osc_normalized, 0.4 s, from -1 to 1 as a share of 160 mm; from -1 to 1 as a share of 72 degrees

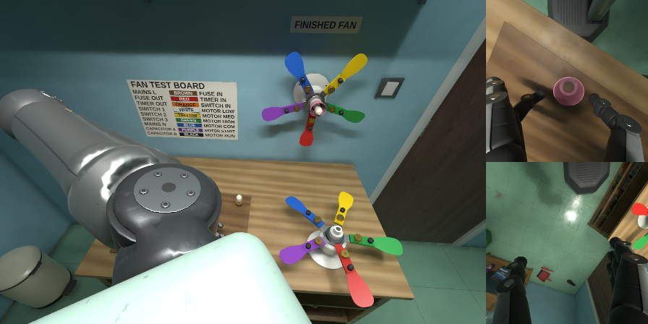R 522 -269 459, 0 0 -100, 0 100 0, 126, tips 0 -75 145, 23 74 147, 0 74 147, -23 74 147. L 98 479 72, 1 -15 -99, -100 9 -2, 69, tips 0 44 145, 23 -98 133, 0 -42 147, -23 -103 129. Base. Head 64 42. Camera 89 76 789, 33 66 -67, 90 -44 0

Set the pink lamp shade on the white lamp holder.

[0.000, 0.000, 0.000, 0.000, 0.000, 0.000, -1.00, 0.000, 0.000, 0.000, 0.000, 0.000, 0.000, 0.000, 0.000, 0.000, 0.000, 0.000, 0.000, -0.014, 0.006, -0.079, 0.000, 0.000, 0.000, -0.10, 0.000, 0.000, 0.000, 0.000, 0.000, 0.000, 0.000, 0.000, 0.000, 0.000, 0.000, 0.000, 0.000, 0.000, 0.000, 0.000, 0.000]
